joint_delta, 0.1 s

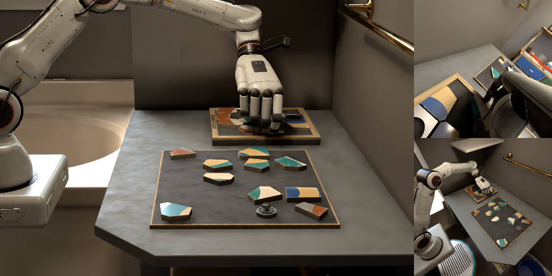R joints -26 39 71 -67 99 83, 701 154 28, 1 -1 -100, 20 -98 1, 29, tips 23 31 156, 23 102 157, 9 62 103, -14 57 90, -31 56 80. Torso joints 381. Base. Camera 520 -1418 535, 2 95 -32, 100 -2 0

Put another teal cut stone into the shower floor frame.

Rt500500500i500500500m500500501r500500504l501500502 B500500500
